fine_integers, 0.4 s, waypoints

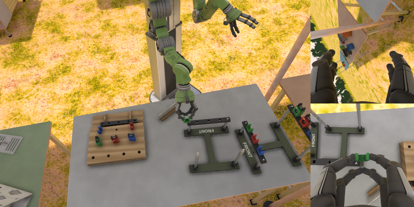R 539 -454 203, 40 -29 -87, -58 -82 0, 28, tips 19 -22 146, 18 22 146, -18 5 141, -18 -5 141. L 406 195 312, 73 26 -63, -66 3 -75, 126, tips 18 74 147, 18 -74 147, -18 -74 147, -18 74 147. Base. Camera 914 -895 1139, -48 33 -81, 66 74 -9
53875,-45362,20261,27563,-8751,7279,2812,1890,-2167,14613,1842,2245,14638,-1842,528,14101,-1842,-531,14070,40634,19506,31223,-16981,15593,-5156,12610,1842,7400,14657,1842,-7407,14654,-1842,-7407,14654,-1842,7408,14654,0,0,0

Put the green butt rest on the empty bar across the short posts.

62476,-32833,19873,27076,-9297,7656,1349,1880,310,13525,1842,-1196,12999,-1842,-970,13275,-1842,884,13260,40660,19505,31213,-16985,15610,-5145,12610,1842,7402,14656,1842,-7410,14652,-1842,-7410,14652,-1842,7410,14652,-8,4,1
